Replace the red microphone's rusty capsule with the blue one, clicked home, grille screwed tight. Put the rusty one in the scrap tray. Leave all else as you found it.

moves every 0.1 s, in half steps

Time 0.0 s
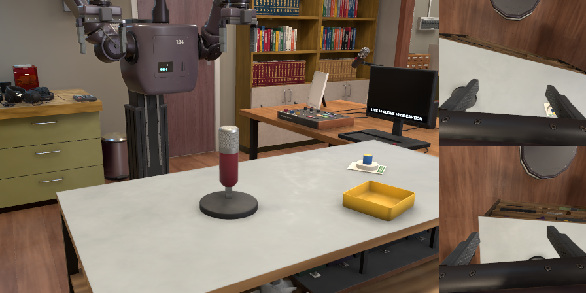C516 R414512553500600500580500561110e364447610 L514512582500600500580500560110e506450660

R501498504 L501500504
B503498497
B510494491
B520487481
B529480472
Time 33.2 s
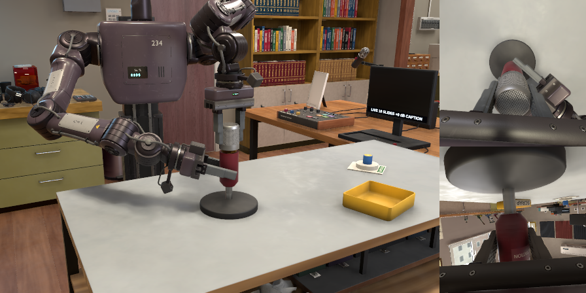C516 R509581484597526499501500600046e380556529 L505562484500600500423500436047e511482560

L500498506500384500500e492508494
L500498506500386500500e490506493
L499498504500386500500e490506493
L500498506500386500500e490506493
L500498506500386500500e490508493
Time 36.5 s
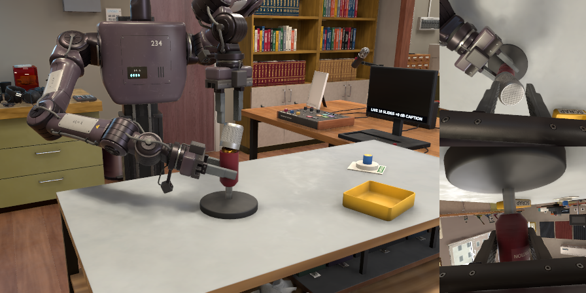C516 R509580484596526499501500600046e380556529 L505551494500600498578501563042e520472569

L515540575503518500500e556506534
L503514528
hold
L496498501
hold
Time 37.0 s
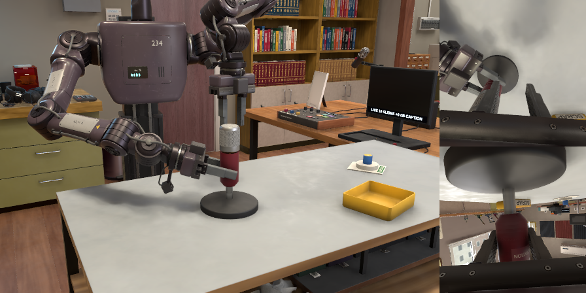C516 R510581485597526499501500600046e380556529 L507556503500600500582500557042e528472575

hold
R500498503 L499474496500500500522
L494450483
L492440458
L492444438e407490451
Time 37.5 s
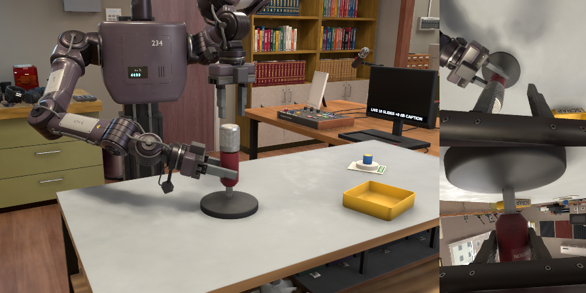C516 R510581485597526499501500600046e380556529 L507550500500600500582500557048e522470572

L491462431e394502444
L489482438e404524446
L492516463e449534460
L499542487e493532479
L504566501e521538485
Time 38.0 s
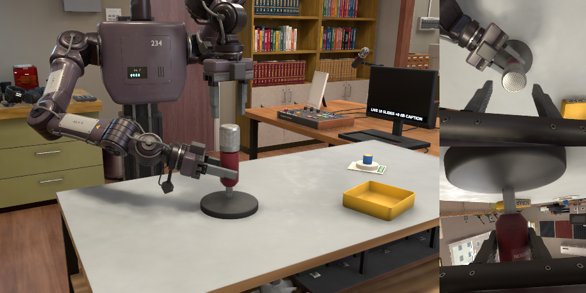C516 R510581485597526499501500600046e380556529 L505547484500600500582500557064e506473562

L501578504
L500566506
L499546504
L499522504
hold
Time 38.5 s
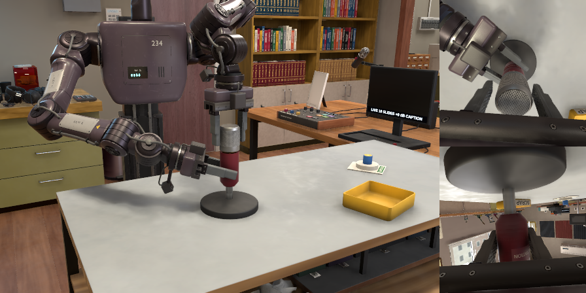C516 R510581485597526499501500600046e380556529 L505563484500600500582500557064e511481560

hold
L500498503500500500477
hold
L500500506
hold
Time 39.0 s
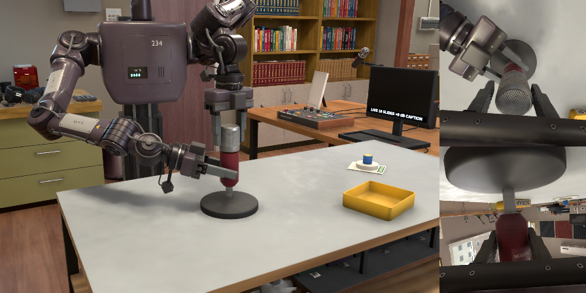C516 R510581485597526499501500600046e380556529 L505563484500600500583500557059e511481560

hold
L497498503
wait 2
L497470503
L497440503
L496412504
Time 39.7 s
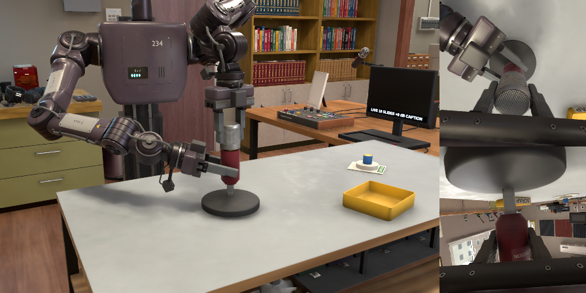C516 R510579484597525499501500600046e380556528 L505561484501600501582499557048e510479561

L494402508
L501434527499502501500
R499496504 L505502551500508500500
L514542568500514500500e579492540
L514562579500520500500e582502543
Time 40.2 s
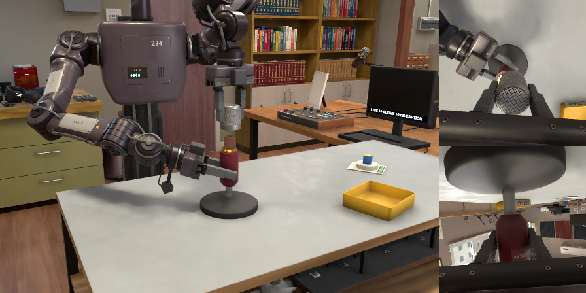C516 R509581485597526499501500600046e380556529 L506550491500600500585500553047e518472568

L508574582500522500500e576516540
L507580578501522501500e565524534
L507586575501522501500e556532526
L507588569500522500500e554548520
L507592564500522500500e548558514
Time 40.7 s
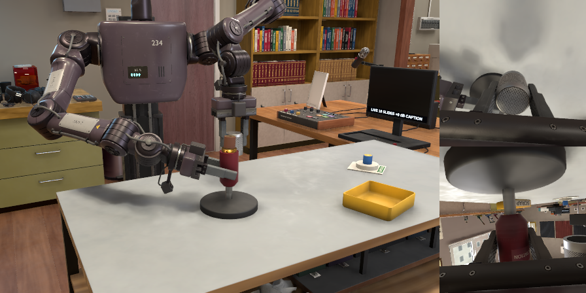C516 R509581485597526499501500600046e380556529 L509572512500600500594500534047e537479579

L507594555500522500500e541566507
L504590541500520500500e528562500
L503584528500516500500e520566494
L501562516
L500540506500502500517
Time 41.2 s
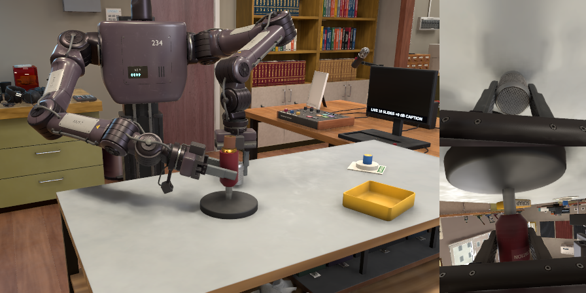C516 R509581485597526499501500600046e380556529 L510598523500600500599500517047e545495580

L500518503
L497510506
hold
hold
hold
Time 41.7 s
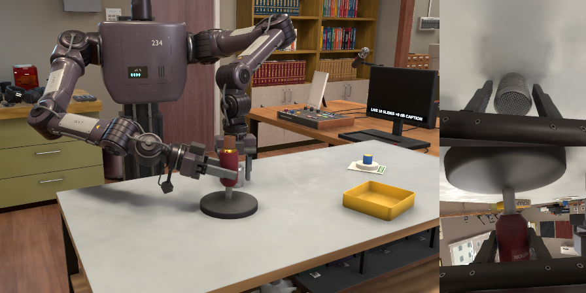C516 R509581485597526499501500600046e380556529 L510601523500600501599500517064e545497579

hold
hold
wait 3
L500498500
L499498499
hold
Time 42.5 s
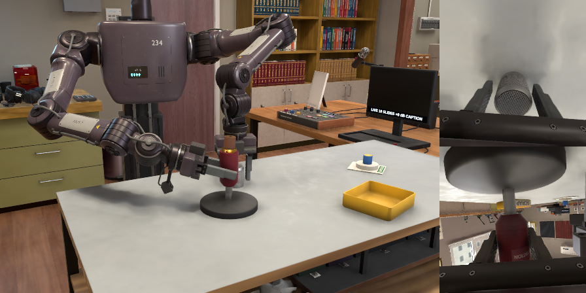C516 R509581485597526499501500600046e380556529 L510600523500600500599500517064e545496579

hold
L500498503
L500494503
L500470503
L499446501500502500480
L499436499
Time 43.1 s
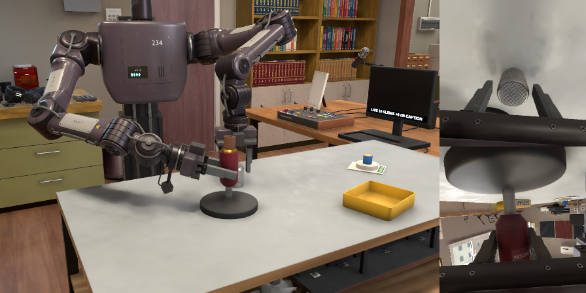C516 R509581485597526499501500600046e380556529 L510593523500600500599500516064e546494581

L497436491500506500500
L495436472500520500500e477464489
L492432449500536500500
L489430432500548500500
L486428424500556500500
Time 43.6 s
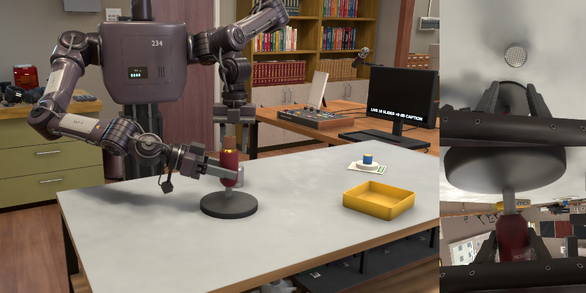C516 R510581485597526499501500600046e380557529 L509574510499600500599501486044e539484577

L485428419499558499500
L486432418499556499500
L488438419500556500500e401478446
L489448424500552500500e396488448
L491472442499536499500
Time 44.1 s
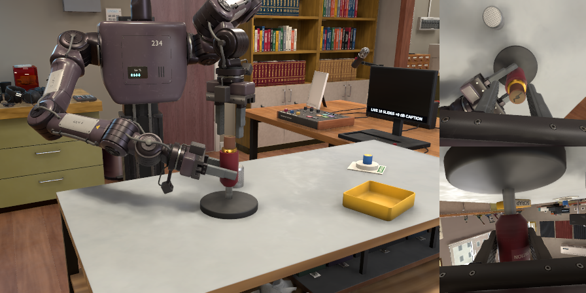C516 R510581485597526499501500600046e380556529 L505558487500600501580501440044e516477564

L493502465497520500500
L499526487497508500500
L503536500499502499472
L501526504500500500500
hold
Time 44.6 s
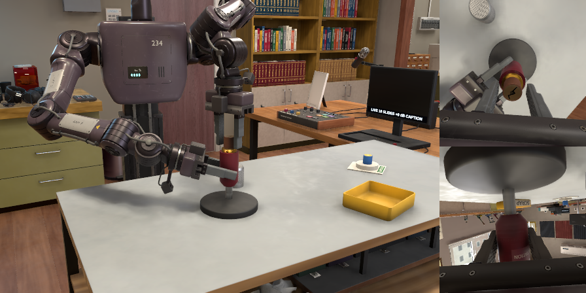C516 R510581485597526499501500600046e380556529 L505564484500600500576500435044e511481560

hold
hold
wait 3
R500504503 L501494504
R500512503 L501490504
R500520503 L500482506
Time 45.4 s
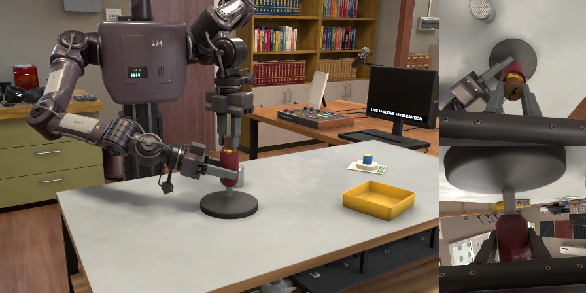C516 R510581485597526500500500600046e380556529 L505564484500600500576500435026e511481560

R500526503 L500474506
R497528503 L499466504
L499460504
L497454506
L499470504
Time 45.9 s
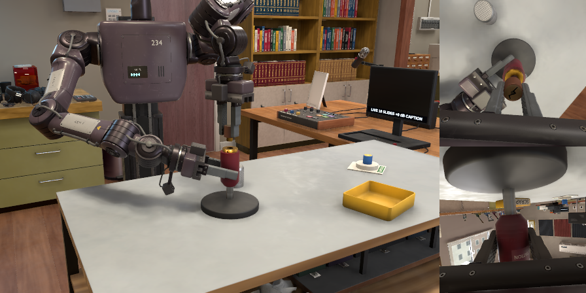C516 R510581485597524500500500600046e381556529 L505557485500600500576500435026e510478561

L500480500
L503478500
R496522504 L520482503499500499500
R496514504 L542492506497500497500
R496508504 L569508505493500496500
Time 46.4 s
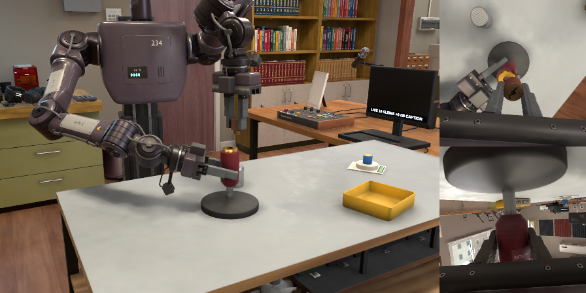C516 R510581485597524500500500600046e381557529 L511554484501600499576498435026e510477562

R496502504 L589520505489500491500
R497500503 L598526508486500489500
L598528508485500487500
L598530505483500486500e563528527
L599532504483500486500e562538526
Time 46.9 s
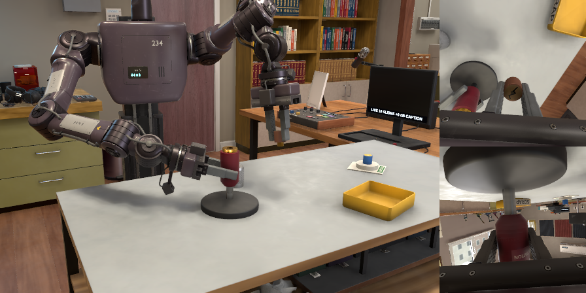C516 R510581485597525500501500600046e380557529 L538562485512598485575481436026e527479569

L599532504482500487500e558542522
L596532504482500487500e554544526
L596532504483500486500e548544529
L596532504483500486500
L596532504483500486500
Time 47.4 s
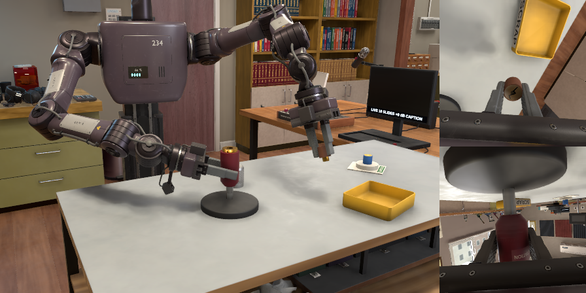C516 R510581485597525499501500600046e380557529 L566572485524592470571462441026e542490579

L593534504483500486500e531542523
L593534504482500487500
L593536504483500489500
L589536505486500489500
L579536503489500491500
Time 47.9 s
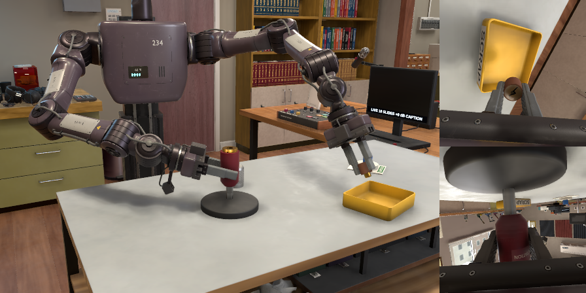C516 R510581485597525499501500600046e380557529 L589581485533585458567448447026e550500585

L555532502493500493500e500542492
L530526502
L511514503499500499500
hold
hold
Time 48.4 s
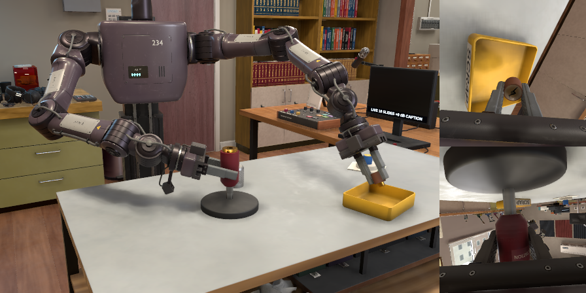C516 R510581485597525499501500600046e380557529 L598588486536582455565444449026e551506585

hold
R497500503
hold
hold
L496498501
hold
L496496501
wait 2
L497514503
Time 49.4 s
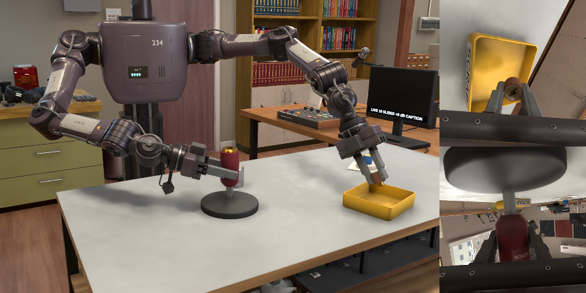C516 R510581485597525499501500600046e380557529 L598588485536582455565444449026e551506585

L497530503
L497538503
L497536503
L497528503
L497518503500500500518
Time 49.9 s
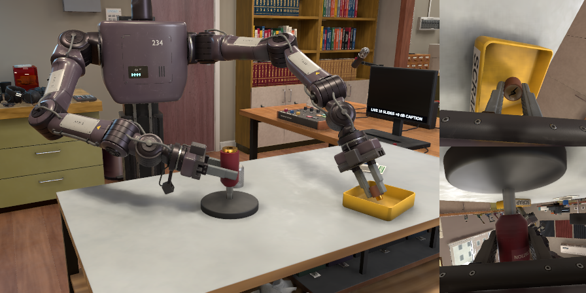C516 R510581485597525499501500600046e380557529 L598597485536582455565444449026e550511583

L497508503
hold
hold
hold
L496498504
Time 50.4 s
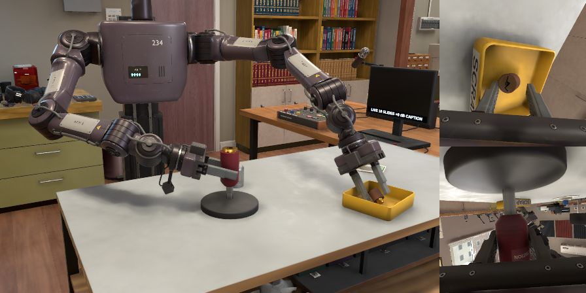C516 R510581485597525499501500600046e380557529 L598598485535582455565444449044e549512583

hold
hold
L497500503
hold
hold
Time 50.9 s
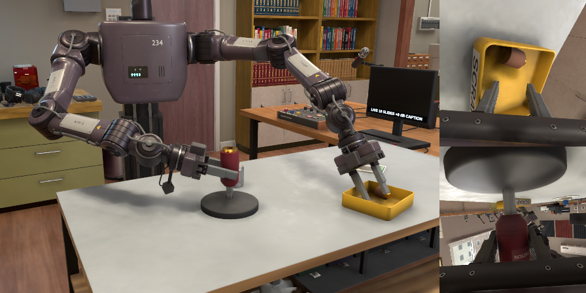C516 R510581485597525499501500600046e380557529 L598598485535582455565444449044e549512583

L496498504
L489480514
L481458527500500500504
L480440545
L483436562504500504500
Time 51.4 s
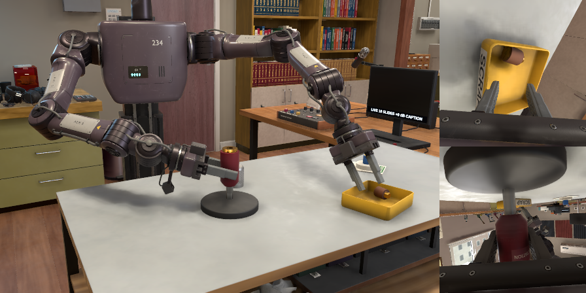C516 R510581485597525499501500600046e380557529 L595591491535582455565444449044e554506591

L498444581511500509500e521462558
L512460592514500511500
L523474598517500514500e515492550
L530482599521500516500e511504537
L533490599523500517500e505500523
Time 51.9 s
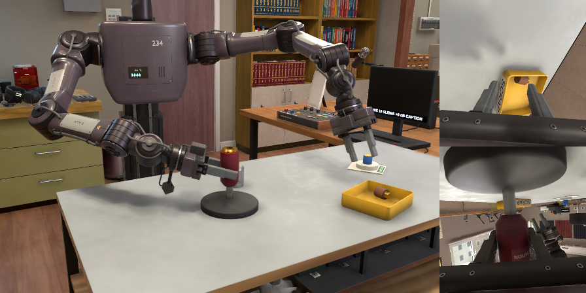C516 R510581485597525499501500600046e380557529 L599581515526591467570459442048e560501608

L535494601523500517500
L537496598521500516500
L540502598521498516500
L540506595521500516500
L540508595520500514500
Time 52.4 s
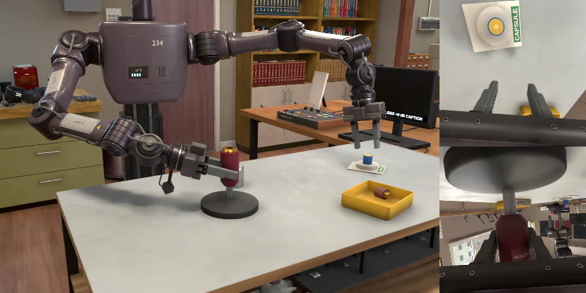C516 R510581485597525499501500600046e380557529 L610581541511598486575482436048e560500612

L539514591520500514500
L538520584518500513500
L526522561513500510500
L514520540508500506500
L504512518
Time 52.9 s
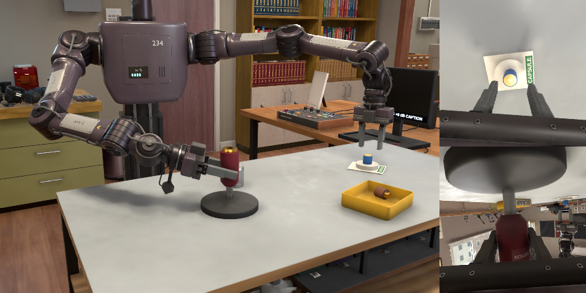C516 R510581485597525499501500600046e380557529 L620587560500600499576500435048e558504602

hold
L496498504
hold
hold
hold
hold
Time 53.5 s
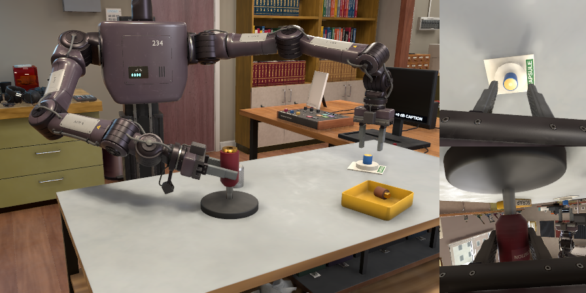C516 R510581485597525499501500600046e380557529 L620588561500600500576500435048e558505602

L491498503
hold
hold
hold
L493520501
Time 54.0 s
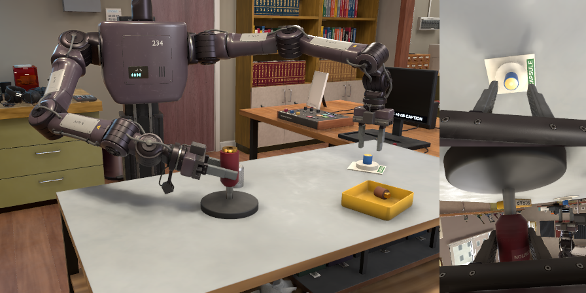C516 R510581485597525499501500600046e380557529 L620588560500600500576500435048e559504602

L490542501500500500492
L490548504
L494540503
L494522503
hold
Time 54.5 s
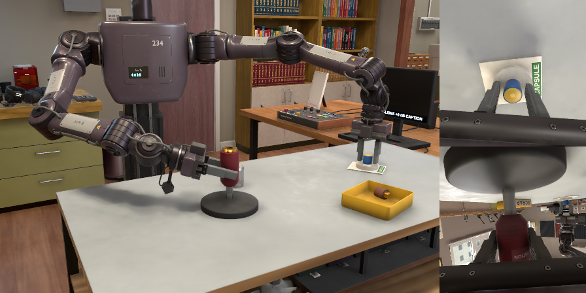C516 R510581485597525499501500600046e380557529 L619598560500600500576500435040e559509602

hold
L497496503500500500478
hold
hold
hold
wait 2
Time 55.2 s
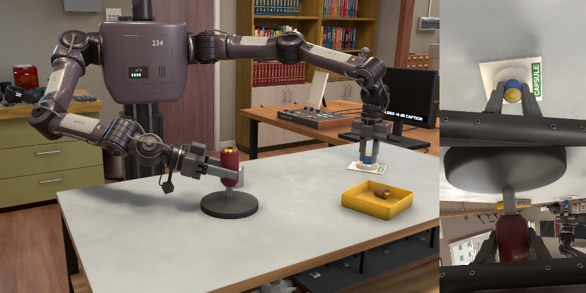C516 R510581485597525499501500600046e380557529 L619598561500600500576500435026e559509602

L492480500
L484464496
L463460483e503472514
L441462466e503468517
L425460456
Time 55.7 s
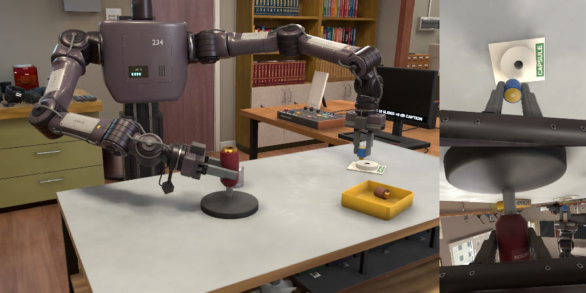C516 R510581485597525499501500600046e380556529 L610590555500600500576500435026e560503607

L417462450
L414464447
L413464446
L413464446
L414466447e487476470
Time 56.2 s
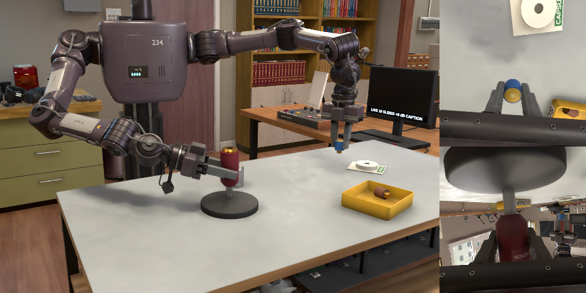C516 R510581485597526499501500600046e380556529 L587580540500600500576500435026e559499607

L414466447e483470460
L414466444e479468456
L413468446e476468453
L413468446e471464450
L416468446e466466446
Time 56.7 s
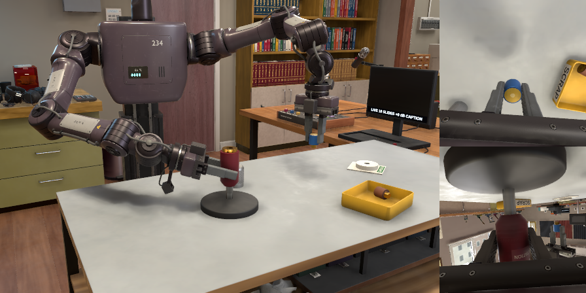C516 R510581485597526499501500600046e380557529 L566573526500600500576500435026e554489598

L416468446e464472443
L413470446e458472443
L413470446e454474442
L413470446e448474442
L413470446e442476442
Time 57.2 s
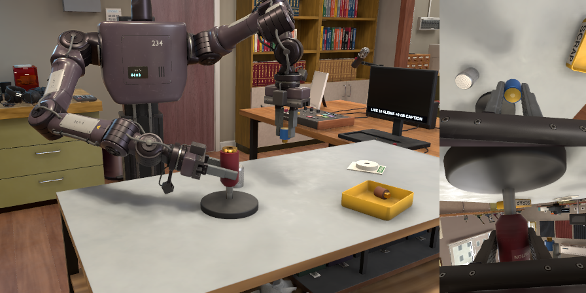C516 R510581485597526499501500600046e380557529 L540564509500600500576500435026e543481584

L414470444e438484440
L416472446e435490440
L414474447e425486441
L413474446e418490443
L416474446e414502444
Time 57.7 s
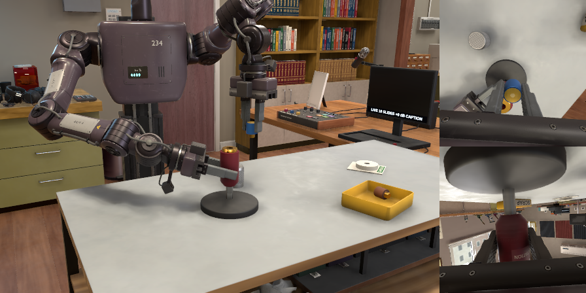C516 R510581485597526499501500600046e380557529 L517557493500600500576500435026e524476569

L420480450e414506450
L437488461e425506461
L458496474e445510473
L479500490
hold
